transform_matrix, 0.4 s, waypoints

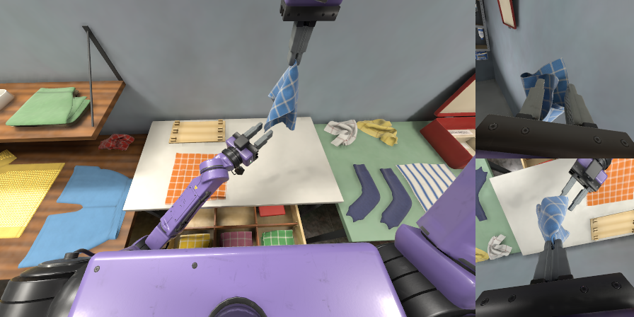R 504 -143 563, 1 0 -100, 3 100 0, 3. L 463 -97 359, 64 -76 11, 76 65 0, 35. Base. Camera 119 -2 749, 53 -2 -85, -3 -100 0
right matrix: -1.000 0.028 0.007 0.504 0.028 1.000 -0.002 -0.143 -0.007 -0.002 -1.000 0.563; gripper: 0.003
left matrix: 0.070 0.761 0.645 0.463 -0.083 0.648 -0.757 -0.097 -0.994 0.000 0.109 0.359; gripper: 0.035
base: 0.000 0.000 0.000

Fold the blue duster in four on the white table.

right matrix: -1.000 0.030 0.007 0.504 0.029 1.000 -0.001 -0.144 -0.007 -0.001 -1.000 0.563; gripper: 0.000
left matrix: 0.069 0.761 0.645 0.474 -0.083 0.649 -0.757 -0.109 -0.994 -0.001 0.108 0.361
